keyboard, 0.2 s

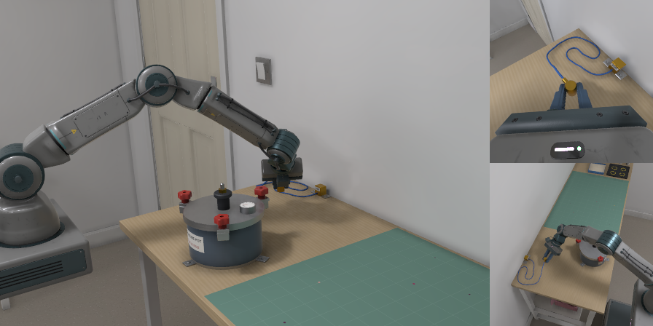R 74 578 1557, -1 71 70, 100 0 2, 21. Camera 645, -2 31 95, 100 5 0

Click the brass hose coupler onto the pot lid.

> a15 r27 s32 e1 x12
